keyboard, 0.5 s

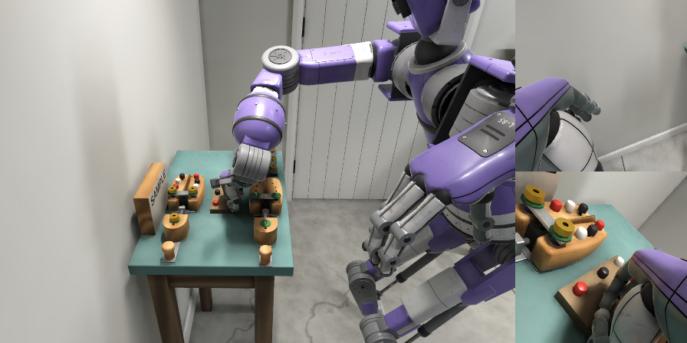R -69 562 748, -2 100 5, -37 -6 93, 3, tips 18 33 106, 19 59 107, 6 43 72, -10 40 64. L 172 241 266, 0 100 0, 99 0 17, 96, tips 15 12 123, 21 -106 124, 4 -106 125, -13 -107 122. Base. Camera 573, 0 52 85, 100 0 0

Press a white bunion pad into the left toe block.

R> d14 r29 w12 x3 thumb 0 1 -1 index 0 -2 0 middle 0 0 -5 ring 0 0 -5
